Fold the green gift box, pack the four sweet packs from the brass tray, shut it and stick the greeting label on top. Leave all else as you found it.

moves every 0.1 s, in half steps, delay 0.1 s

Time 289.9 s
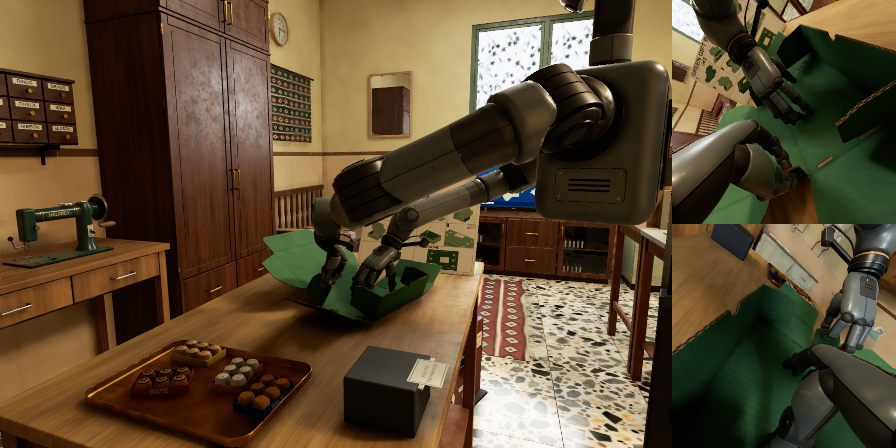C509 R526595541493600504423497437096t517488621i529606623m506607625r482607621e629515556 L493583519463593506453487413021t520462624i524450617m506400624r484419621e512514411

L523522485493498503500
L522526486493498503500
L518528488493498500500
L515530489494498498500t503495499
L513532489496500499500t503491497
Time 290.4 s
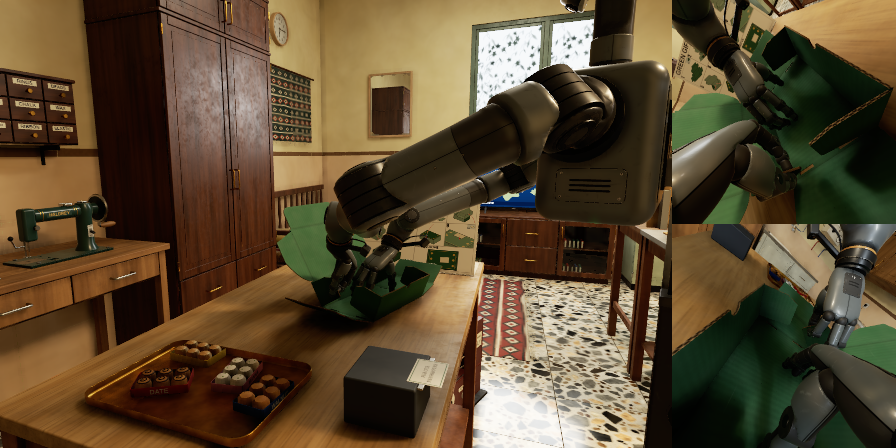C509 R526595541493600504422497437096t517488621i529606623m506607625r482607621e629515556 L499587515460592500456481412021t520462624i524450617m506400624r484419621e512516409

L509532491t504486495
R503528502 L505532496t504483494
Rt502504501 L501532498t505479493
L496532499t505476491
L493530500
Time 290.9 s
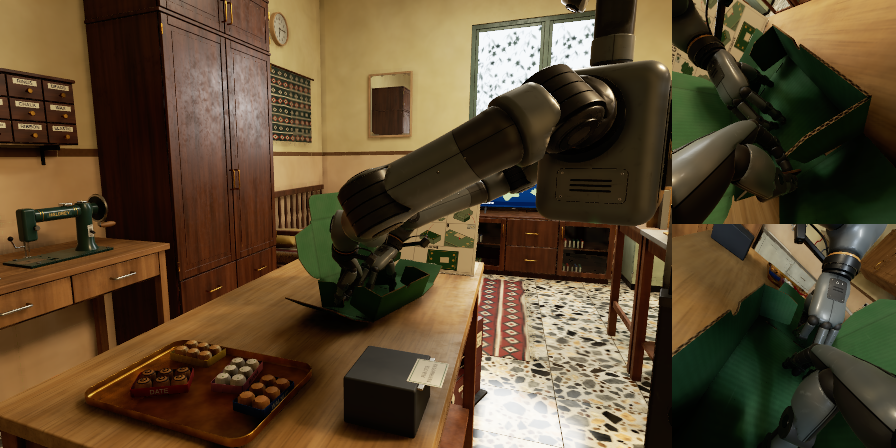C509 R527595541493600504422497437096t517489622i529606623m506608625r482607621e629515556 L502592514460592499455480413022t520464624i524452615m506400624r484419621e514518409

L492526501497498500500
L492518504492496504500
Rm500499500 L492514504483494507500t502490497
L494512505480492508500t502487495m500498501
L495512504481492509500t503485495m500497502
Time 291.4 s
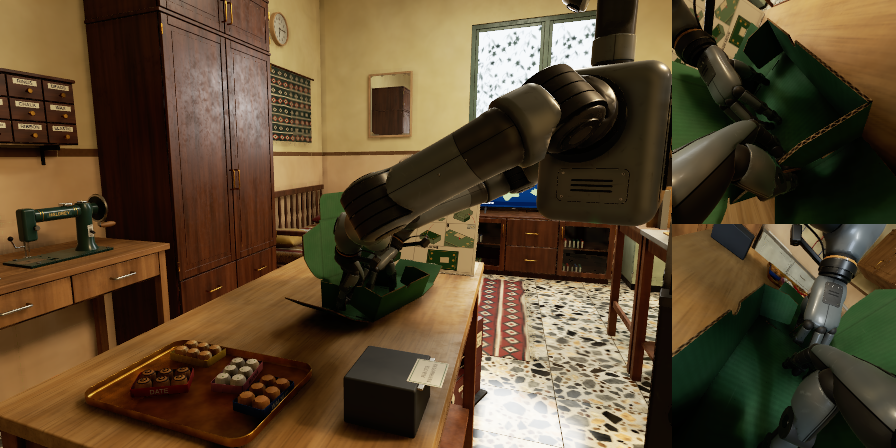C509 R527595541493600504422497437096t517489622i529606623m506608625r482607621e629515556 L503594514458590495458475413021t521464624i524451615m506401624r484419621e514519411

Rt503504501 L494514501485494507500t503482494
Lt504478492m500495501
L492516494t505475491m500492500
hold
Rm500498502
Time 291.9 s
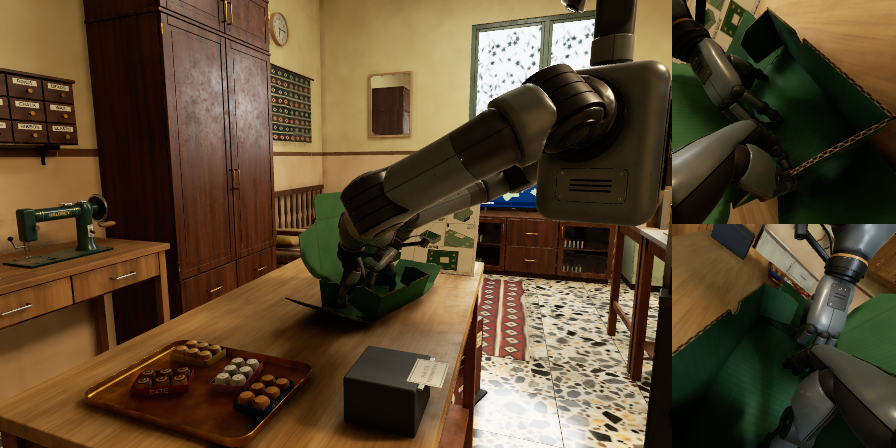C509 R527595541493600505422498437096t517489622i529606623m506608624r482607621e629515556 L503593515455589488462469413021t521463624i524450616m506402625r484419621e515519415

hold
R502528501
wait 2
Rt503504501
L492518497
L491522496498502499500
L487526494506506495500
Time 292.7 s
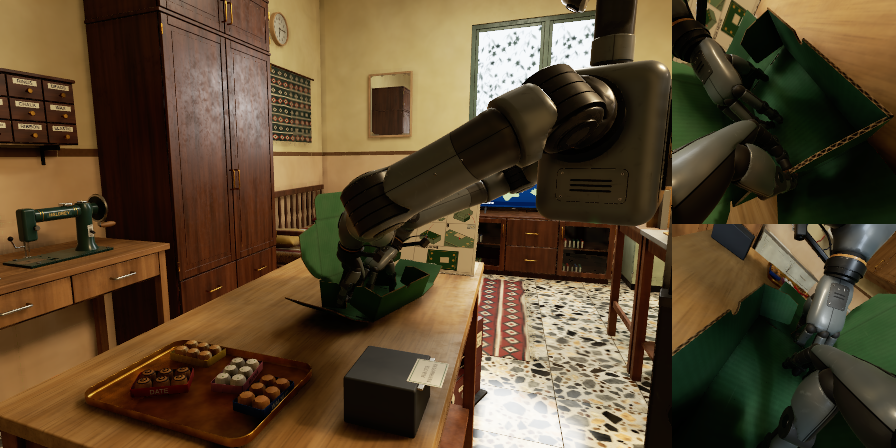C509 R526595541493600504422497437096t517489621i529606623m506607624r482607621e629515556 L503593514455589489461470413021t521462624i524449616m506401625r484419621e515519415

hold
R503528502m500498501 L491522499498502499500t501495498m500499499
Lt501493497
Lt501493497m500501499
Lt502488496
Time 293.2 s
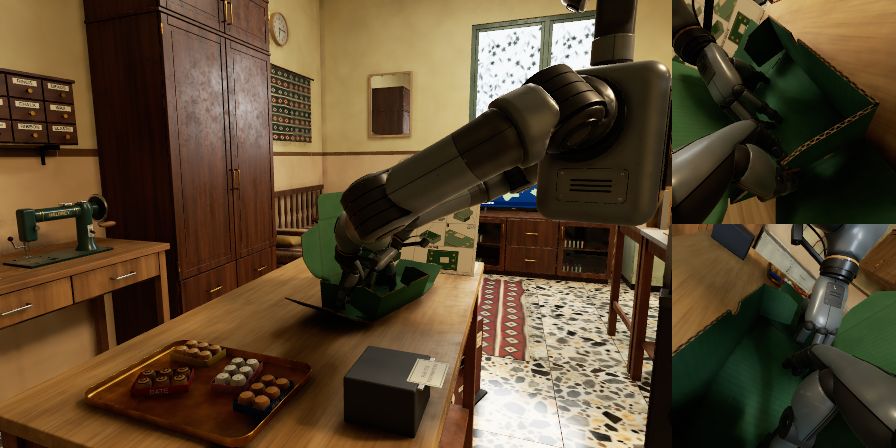C509 R526595541493600504422497437096t517489622i529606623m506608624r482607621e629515556 L502594514458590495459476412022t521465624i524452615m506400624r484419621e515520411

Rm500497502 Lt503482494m500498501
L492518497t504477492m500498502
Rt504503501
hold
Lt502489497m500498500
Lt503484495m500497500
